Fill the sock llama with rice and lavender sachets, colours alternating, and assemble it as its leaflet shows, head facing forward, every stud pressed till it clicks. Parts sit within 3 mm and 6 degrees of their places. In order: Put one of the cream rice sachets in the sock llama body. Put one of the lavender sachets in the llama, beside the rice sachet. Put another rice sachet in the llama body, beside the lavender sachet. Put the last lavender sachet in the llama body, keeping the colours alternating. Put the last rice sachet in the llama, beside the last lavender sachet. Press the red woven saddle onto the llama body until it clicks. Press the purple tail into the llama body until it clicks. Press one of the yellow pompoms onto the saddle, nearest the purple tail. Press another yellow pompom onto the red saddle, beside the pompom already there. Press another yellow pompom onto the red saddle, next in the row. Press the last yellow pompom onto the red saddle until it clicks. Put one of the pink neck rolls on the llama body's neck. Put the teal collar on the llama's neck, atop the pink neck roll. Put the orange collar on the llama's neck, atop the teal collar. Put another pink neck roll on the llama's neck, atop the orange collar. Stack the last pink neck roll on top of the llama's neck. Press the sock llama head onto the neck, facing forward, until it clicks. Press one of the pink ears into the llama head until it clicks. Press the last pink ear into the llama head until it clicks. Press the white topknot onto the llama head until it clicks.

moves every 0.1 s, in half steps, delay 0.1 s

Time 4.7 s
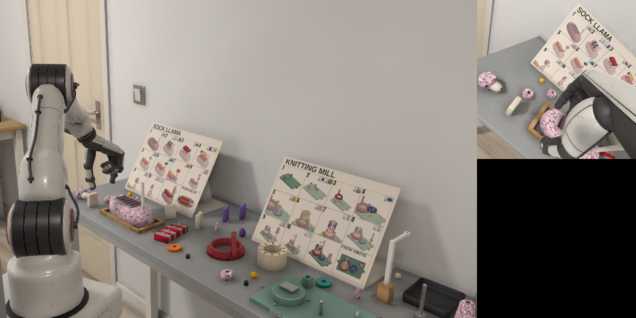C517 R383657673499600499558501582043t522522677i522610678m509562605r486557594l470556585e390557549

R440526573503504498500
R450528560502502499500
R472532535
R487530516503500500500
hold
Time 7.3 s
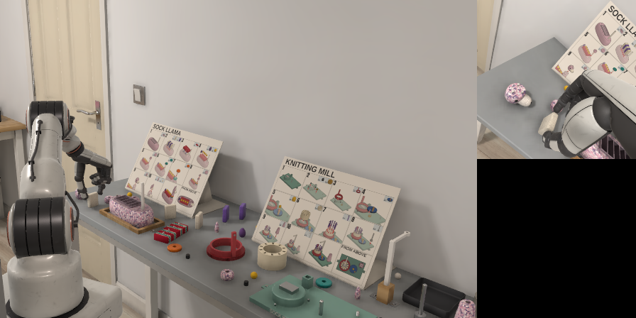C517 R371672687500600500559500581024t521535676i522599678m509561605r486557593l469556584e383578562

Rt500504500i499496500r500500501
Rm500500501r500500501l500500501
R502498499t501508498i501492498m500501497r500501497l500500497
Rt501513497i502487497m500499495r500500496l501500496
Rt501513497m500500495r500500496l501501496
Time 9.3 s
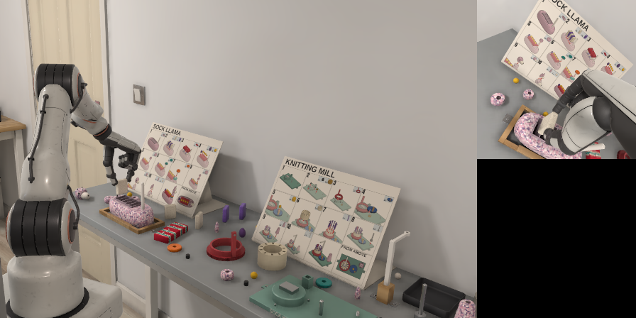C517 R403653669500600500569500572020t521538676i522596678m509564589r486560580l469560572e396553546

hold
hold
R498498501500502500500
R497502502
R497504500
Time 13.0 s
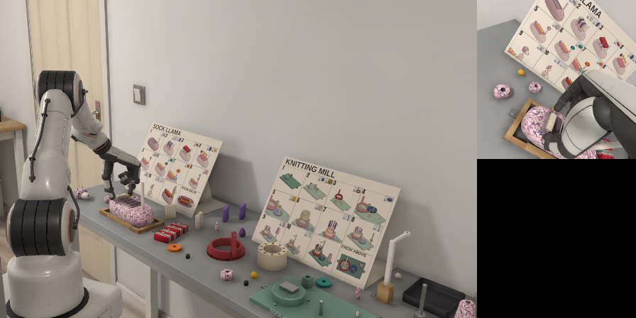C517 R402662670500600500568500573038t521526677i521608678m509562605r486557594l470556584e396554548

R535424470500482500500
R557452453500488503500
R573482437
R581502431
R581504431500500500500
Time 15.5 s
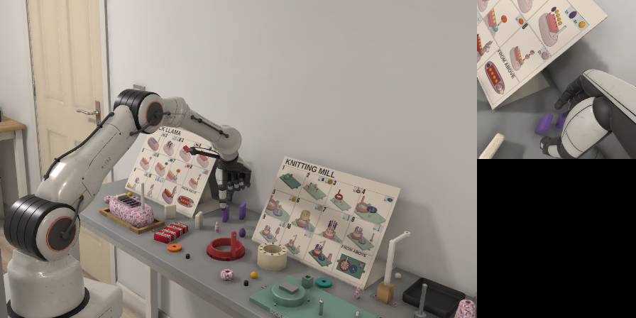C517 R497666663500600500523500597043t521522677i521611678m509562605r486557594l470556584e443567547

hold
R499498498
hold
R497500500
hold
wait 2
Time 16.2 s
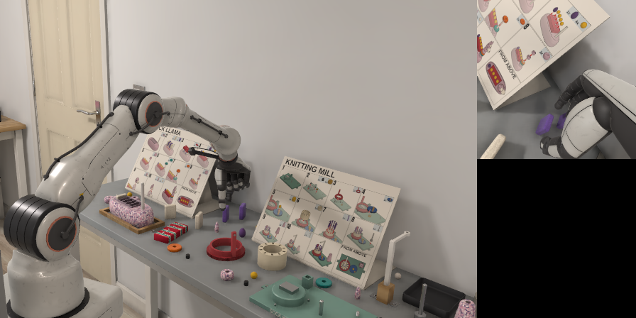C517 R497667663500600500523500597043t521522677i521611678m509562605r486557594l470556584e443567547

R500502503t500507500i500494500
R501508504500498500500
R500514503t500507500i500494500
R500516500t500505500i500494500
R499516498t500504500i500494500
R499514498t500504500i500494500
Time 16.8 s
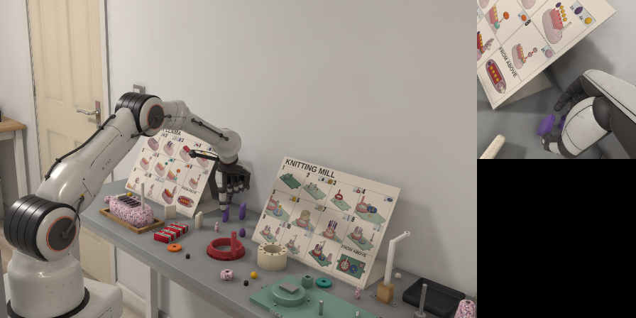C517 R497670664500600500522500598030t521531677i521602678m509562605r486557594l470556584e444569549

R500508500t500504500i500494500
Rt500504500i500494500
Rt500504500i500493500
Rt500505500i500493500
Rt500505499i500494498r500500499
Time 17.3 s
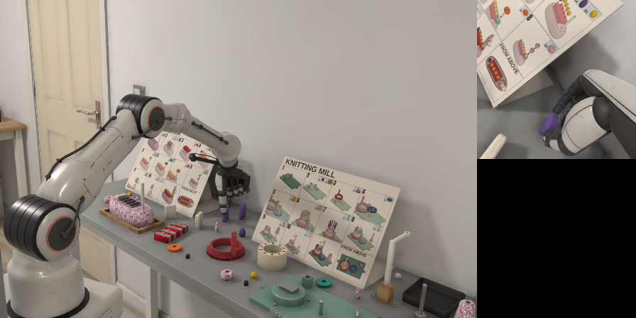C517 R497672664500600500522500598022t521535677i522595679m509562605r486557594l470556584e444570549

Rt501511498i501489497m500500496r500500496l500500497
Rt501516496i502485495l501500496
Rm500500495r500500496l501501496
R500492497t501517496i502484496m500500495r500500496l501501496
R500468497500502500500r500501496
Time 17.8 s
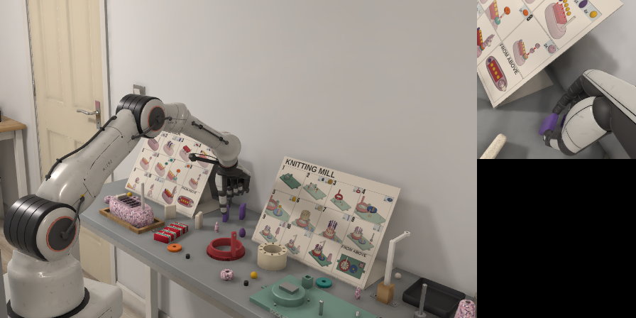C517 R497672664500600500522500598020t521536677i521593678m509562600r486557589l470556580e444570549

R496442498500506500500m500500496r500501496l501501497
R480418498500510500500m500500496r500501496l500501497
R459414497499514498500
R429436497498518497500m500500496r500501496l500501497
R404468497495522497500m500500496l500501497
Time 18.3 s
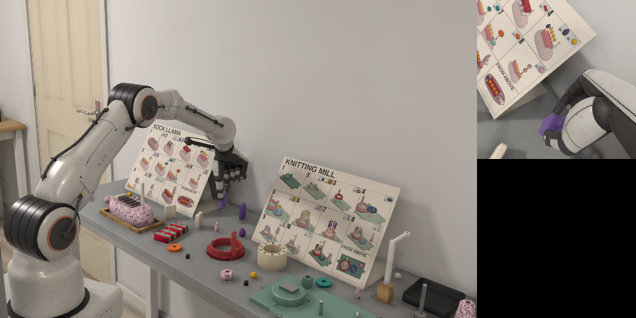C517 R491655664500600501531499595020t521536677i521594678m510562594r486558584l469558576e436558544

R391488497495520497500
R386492498496518495500m499501497r499502498l500501498
R388496497496518495500
R386494498496518495500
R388492499498516497500
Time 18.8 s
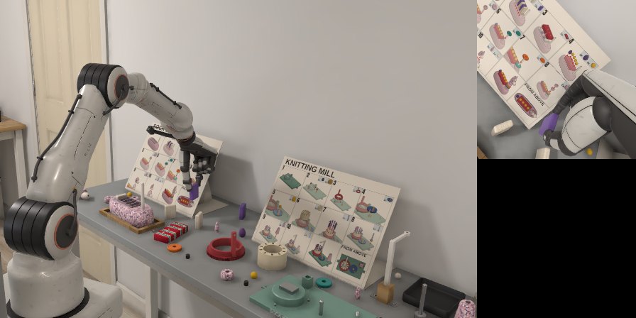C517 R462652663503600498548500588021t521536677i521594678m509563589r486560580l469560572e420549541

R389492501498514501500
R390492503500512503500
R391492504500510503500
R390490505500510503500
R391488507500512503500
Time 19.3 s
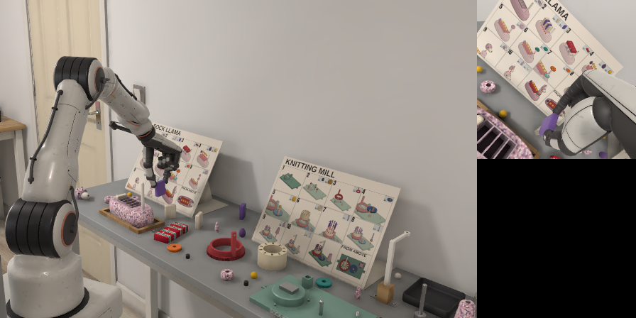C517 R432650665502600499559500581021t521536677i521594678m509563589r485560580l469560572e407547540

R393490506500512503500
R398492504501510504500
R428506503500510503500
R460520501500510503500
R484520500500508503500
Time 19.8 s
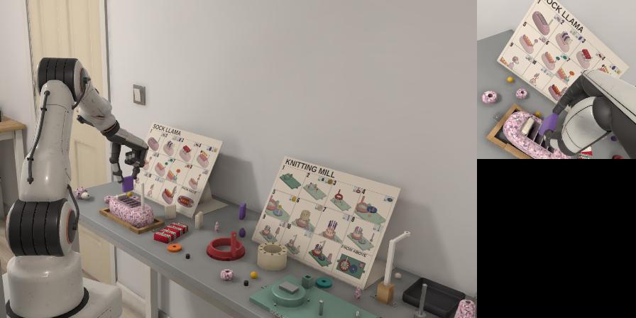C517 R407649667500600499568501574021t521536677i521594678m509563589r485560580l469560572e398550543

hold
hold
hold
hold
hold
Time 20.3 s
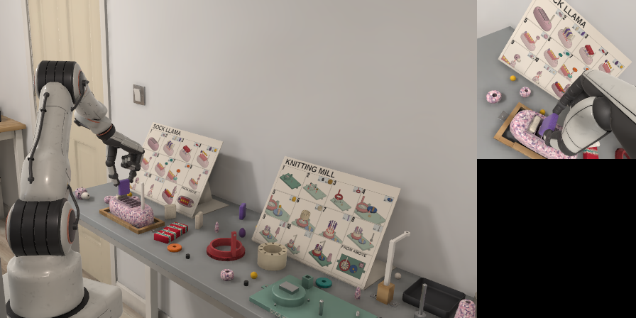C517 R405651667499600499569502572021t521536677i521594678m509563589r485560580l469560572e398550544

hold
R503496498
hold
R502498496
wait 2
R500506497
R500514497502500499500
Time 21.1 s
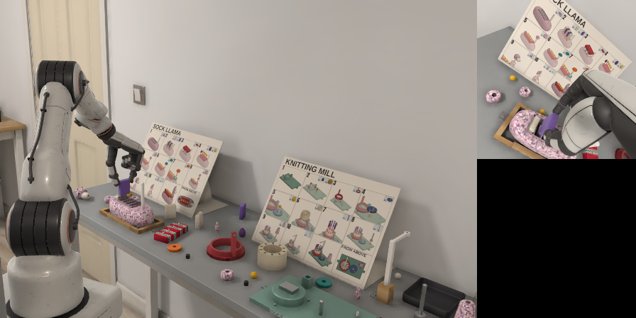C517 R406652667499600499569502572021t521536677i521594678m509563589r485560580l469560572e398550544

R500520497
R502520499
R502526499
R502532499
R500534497
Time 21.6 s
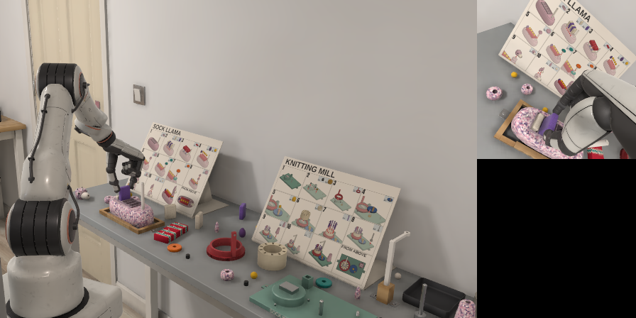C517 R406659667499600499569501572021t521536677i521594678m509563589r485560580l469560572e398553546

R502530496
R502522496
R502516496
R500506497
hold
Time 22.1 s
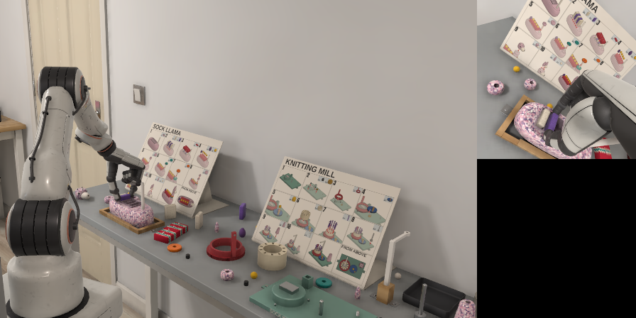C517 R406665667499600500569501572021t521536677i521594678m509563589r485560580l469560572e397554548

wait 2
Rt500508498i501492498
Rt500499500i500499500
Ri500501500
Rt500499500i500502500
Rt500499500i500502500
Rt500498500i500503500
Rt500494500i500508500m500499506r500499502l501498504
Rt500495500m500499508r500497509l500498504
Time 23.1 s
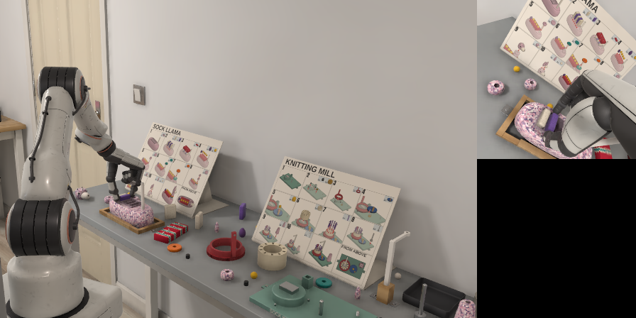C517 R406665667499600500569501572026t521533677i521597678m509563589r485560580l469559572e397554548

Rt500498500i500504500m500499508l501497508
Rt501500500m500500509r500499504l500499505
Rt501501500m500500503r500500503l501500505
Rm500500503r500500503l501500502
Rm500500503l501500502
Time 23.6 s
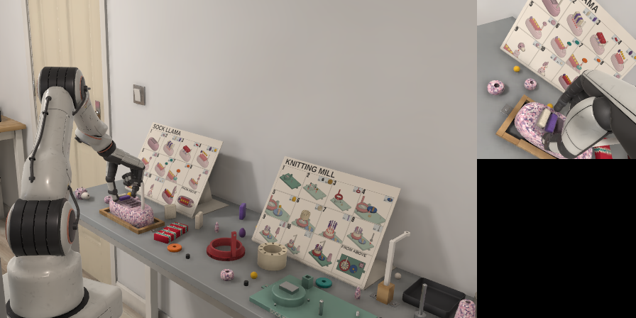C517 R406665667499600500569501572031t521530677i521604678m509562600r486557589l469557581e397554548

Rm500499505r500500503l500500502
Rm500500503r500500503l500500502
R500486497t500495500i500504500m500500502
R500462497500504500500t500492500i500508500m500501501l501499501
R519454498498512497500t500492500l501499501
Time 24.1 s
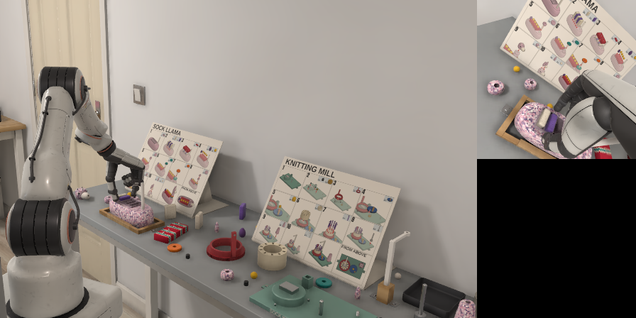C517 R406664667499600500570501572034t521528677i521606678m509561605r486557593l469556584e397553547

R552466498492518493500
R579484497487524490500
R592494497486526488500
R595502494492522493500
R599512493503518500500
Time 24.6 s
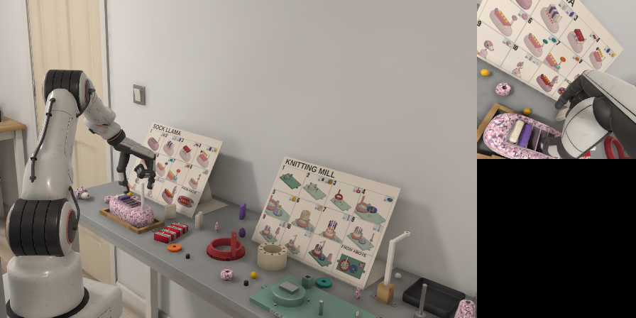C517 R423657666505599491582501557043t521522677i521611678m509562605r486557594l470555585e402558552

R599518490511514504500
R594522490515512506500
R575526492514512504500
R542532495507512502500
R516526498503510500500
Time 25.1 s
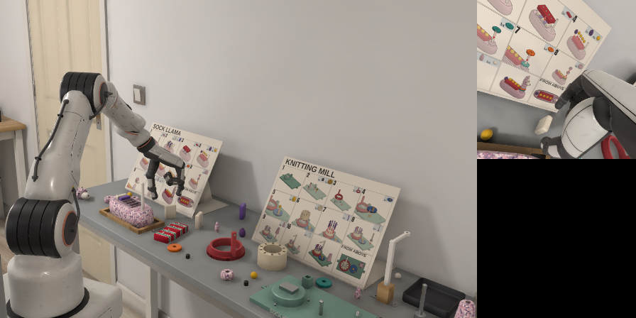C517 R446664665500600499589501546043t521522677i521611678m509562605r486557594l470555585e411559552

R503512498
hold
hold
hold
R500510497500498500500t500507500i500494500
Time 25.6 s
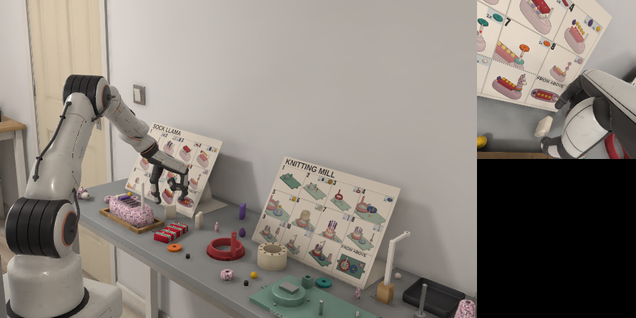C517 R447667665500600500590500543043t521522677i521611678m509562605r486557594l470555585e411559553

R500522497500496500500
R502526496500496500500t500507500i500494500
R502520496t500505500i500494500
R500510497t500504500i500493500
Rt500504500i500493500
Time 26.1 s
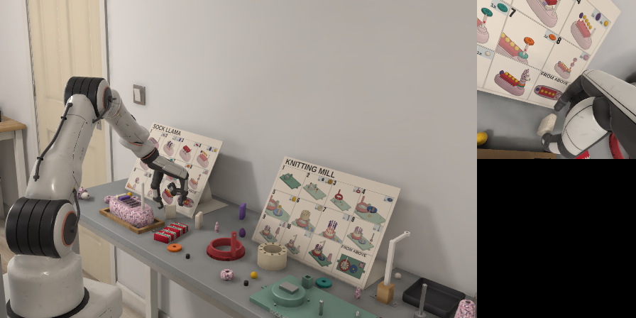C517 R447672665500600500589500545031t521530677i521603678m509562605r486557594l470555585e411561554

Rt500504500i500493500
Rt500504500i500493500
Rt500504500i500493500
Rt500504500i500493500
Rt500503499i500495498
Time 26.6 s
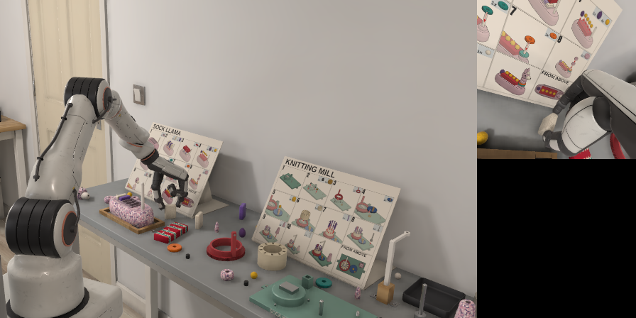C517 R447672665500600500589500545022t521535677i521595679m509562605r486557594l470555585e411561554

Rt501509498i501490497m500500496r500501497l500501497
Rt501515496i502485495r500500496l501500496
Rt501516496m500500495r500500496l501501496
R503494498t501517496i502485496m500500495r500500496l501501496
R502474499r500500496
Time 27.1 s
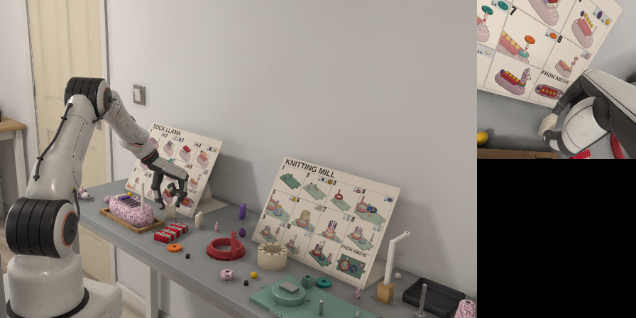C517 R447672665500600500589500545021t521535676i522593678m509562601r486557590l470556580e411561554

R496452498500498500500t501516497m500500496r500501496l500501497
R476434499499488498500m500500496r500501496l500501497
R454430500497476500500
R436432500497472500500m500500496r500501496l500501497
R425442498497474500500m500500496r500501496l500501497
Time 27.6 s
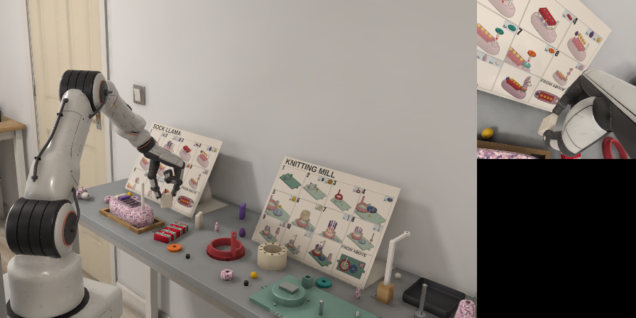C517 R440658665501600499583500555021t521535677i522593678m509562594r486558584l469558576e408553547

R417460494497480502500
R410470492500484503500m500501497r499502498l500501498
R410478489500486503500
R417484489500488503500
R443502492500490503500
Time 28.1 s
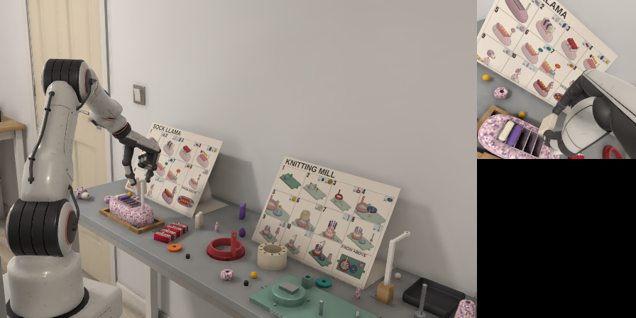C517 R417649664501600498573501569021t521535677i521593678m510563589r486560580l469560572e400548541

R469518494500494503500
R490518497
R499504498498498501500
hold
hold
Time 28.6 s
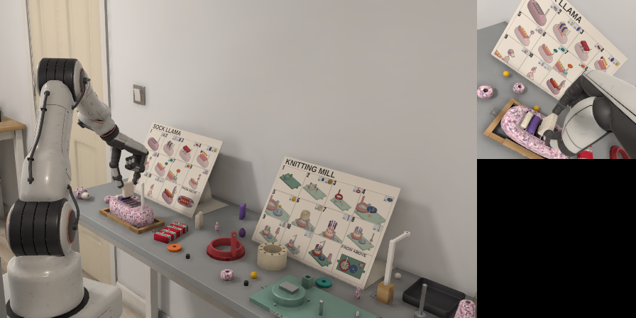C517 R410651663500600497569502572021t521535677i521593678m510563589r485560580l469560572e399549542

R503498498502502503500
R503502498501502504500
R503506498
R503510498
R500514497
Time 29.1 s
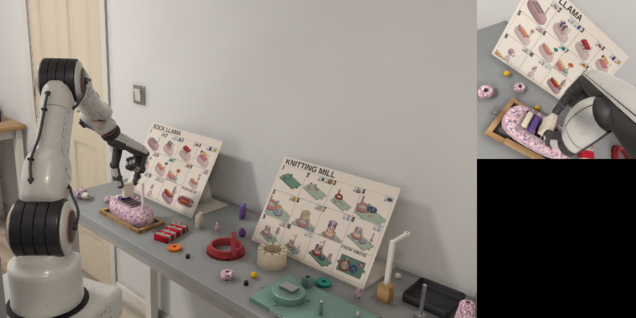C517 R410653663498600497570503571021t521535677i521593678m510563589r485560580l469560572e400549542

R500520497
R500526497
R502532496
R502534496
R500532497
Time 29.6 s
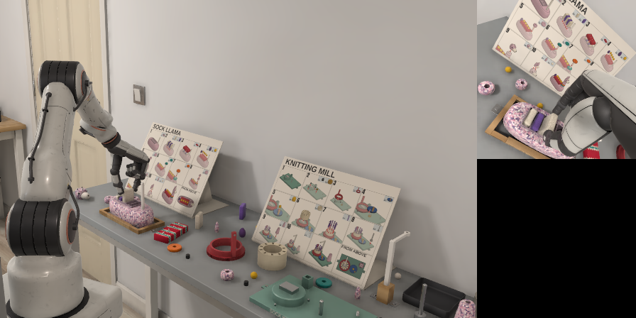C517 R410660663498600497570503571021t521535677i521593678m510563589r485560580l469560572e399551545

R500522497
R500514497
R502504499
hold
hold
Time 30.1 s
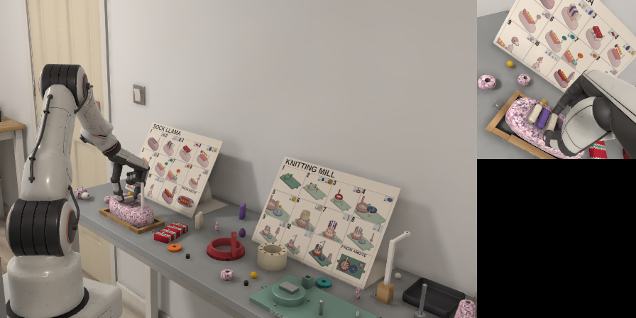C517 R410665663498600497570503571021t521535677i521593678m510563589r485560580l469560572e399553546

R500498497t501512498i502489498r500501499
Rt500504499i500496499
Rt500499500i500501500r500499500
Rt500498500r500499500
Rt500498500i500502500
Rt500498500i500502500
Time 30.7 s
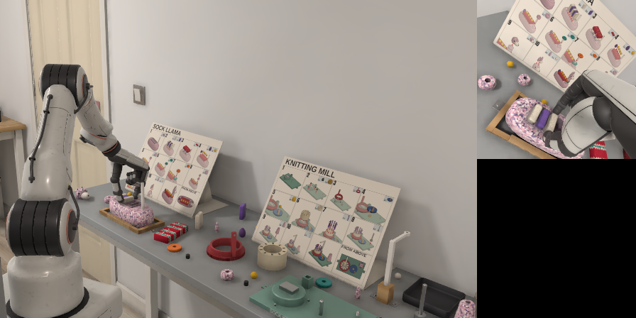C517 R410665663498600497570503571024t521533677i521595678m510563589r486560580l469560572e399553546

Rt500495500i500507500m500499502r500500502l500499502
Rt500496500i500507500m500499508r500499505l501496504
Rt500498500m500499508l500498506
Rt501501500m499500509r500498509l501498508
Rm499500508l501499506
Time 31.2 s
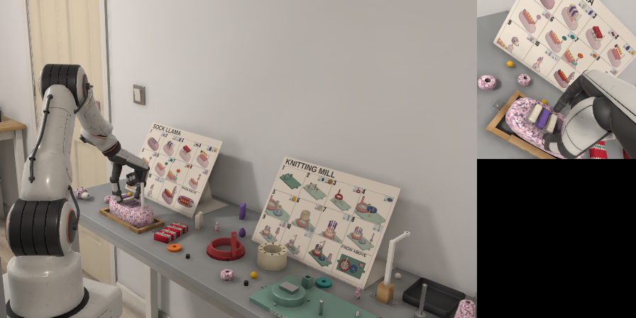C517 R410665663498600497570503571032t521529677i521602678m509562597r486559585l469557577e399553546

Rm500500503r500499506l501499505
Rm500500503r500500503
Rm500500503r500500503l501500502
hold
R502492499t500497500i500502500
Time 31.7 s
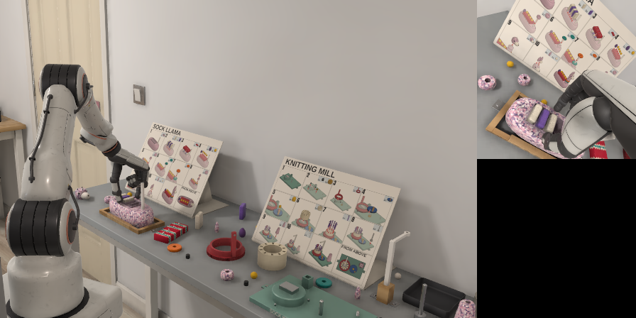C517 R410665663498600497570503571030t521530677i521603678m509562604r486557593l470556584e399553546

R502470499498492497500t500492500i500508500
R503446495495484494500t500492500
R519436482494480489500
R541438468492482486500
R563458453490488487500
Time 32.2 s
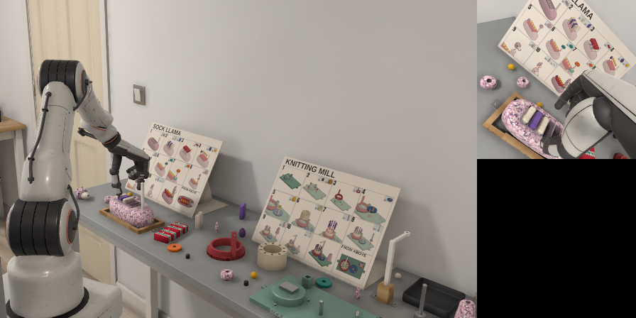C517 R413654661505600494561501579042t521523677i521611678m509562605r486557594l470556584e401547540

R577482442490494487500
R586496438490498487500
R585494440490500487500
R588494446490500487500
R592496455490498487500
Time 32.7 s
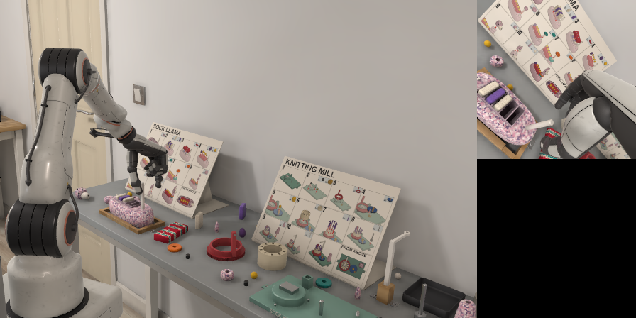C517 R436650645517597486558501582043t521522677i521611678m509562605r486557594l470556584e407541531

R597498472491498489500
R604498487493496491500
R603498505498494497500
R603498521502494503500
R600498536507492505500
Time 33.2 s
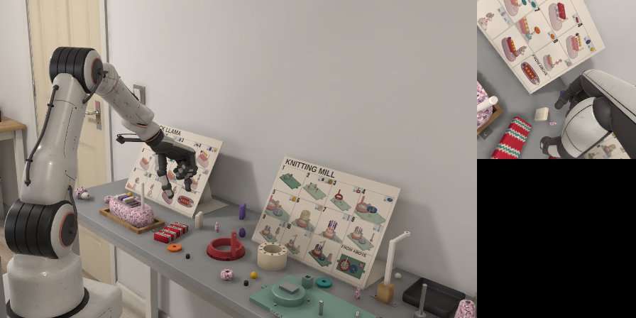C517 R463650642524595482554503584043t521522677i521611678m509562605r486557594l470556584e416543533

R596500547507492505500
R592500552507494505500
R590500556507494505500
R590500556507492505500
R590500556508492504500
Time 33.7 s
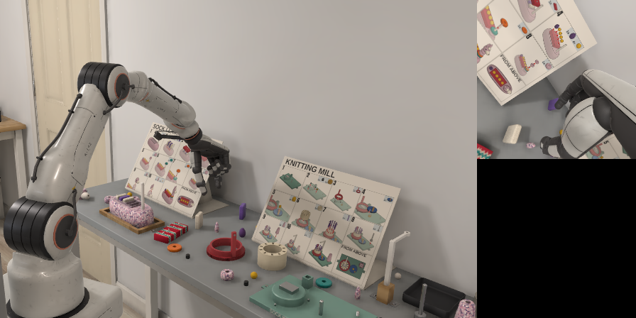C517 R488650656519597486548503587043t521522677i521611678m509562605r486557594l470556584e429555544

R592506555509492505500
R584516551509490505500
R569542542506482498500
R545566531503476490500
R521570517501476489500
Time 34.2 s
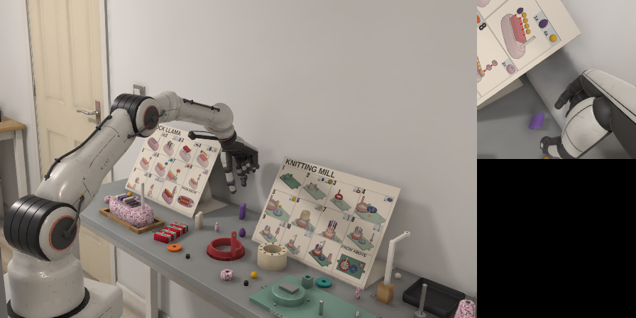C517 R510657669518598490537502593043t521522677i521611678m509562605r486557594l470556584e443576554

R504552505503482490500
R497524500
R497506500503498498500
hold
hold
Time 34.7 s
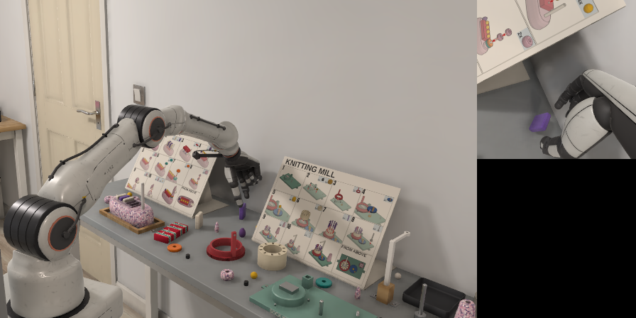C517 R512666671525597493527500596043t521522677i521611678m509562605r486557594l470556584e443578555

hold
hold
R496498498
hold
R497498500
hold
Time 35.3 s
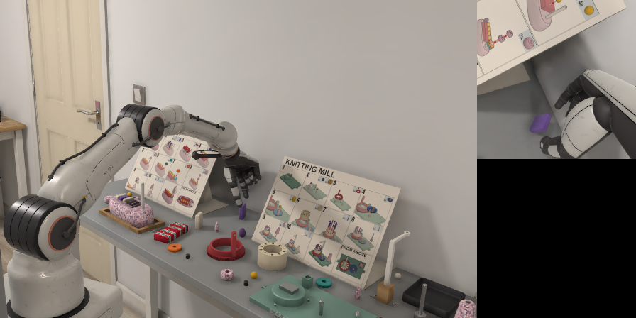C517 R512666671525597493527500596043t521522677i521611678m509562605r486557594l470556584e443577555

hold
hold
R499510498t500507500i500495500
R500522500500498500500
R500526500t500507500i500494500
R500520497t500505500i500494500
